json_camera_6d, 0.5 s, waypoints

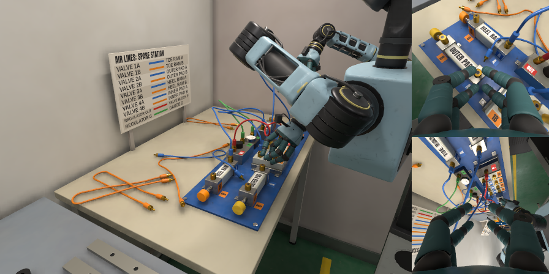R 363 -228 1016, -52 85 -2, 56 32 -76, 26, tips 18 -21 131, 19 21 131, -19 21 131, -19 -21 131. L 207 66 831, -64 75 19, -25 -43 87, 8, tips 18 10 131, 19 -14 130, -19 -9 131, -19 10 130. Base. Camera 495, -2 -92 -40
{"right": {"position": [0.363, -0.228, 1.016], "rotation": [0.640, 0.409, 0.651, 0.565, 0.323, -0.759], "gripper": 0.026, "thumb": [0.018, -0.021, 0.131], "index": [0.019, 0.021, 0.131], "middle": [-0.019, 0.021, 0.131], "ring": [-0.019, -0.021, 0.131]}, "left": {"position": [0.207, 0.066, 0.831], "rotation": [-0.727, -0.506, -0.464, -0.251, -0.434, 0.866], "gripper": 0.008, "thumb": [0.018, 0.010, 0.131], "index": [0.019, -0.014, 0.130], "middle": [-0.019, -0.009, 0.131], "ring": [-0.019, 0.010, 0.130]}, "base": [0.000, 0.000, 0.000]}

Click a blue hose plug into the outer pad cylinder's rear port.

{"right": {"position": [0.363, -0.228, 1.016], "rotation": [0.640, 0.408, 0.651, 0.565, 0.324, -0.759], "gripper": 0.026, "thumb": [0.018, -0.021, 0.131], "index": [0.019, 0.021, 0.131], "middle": [-0.019, 0.020, 0.131], "ring": [-0.019, -0.021, 0.131]}, "left": {"position": [0.207, 0.066, 0.831], "rotation": [-0.727, -0.506, -0.464, -0.251, -0.434, 0.866], "gripper": 0.000, "thumb": [0.018, -0.001, 0.125], "index": [0.019, 0.002, 0.122], "middle": [-0.019, 0.006, 0.122], "ring": [-0.019, -0.005, 0.122]}, "base": [0.000, 0.000, 0.000]}
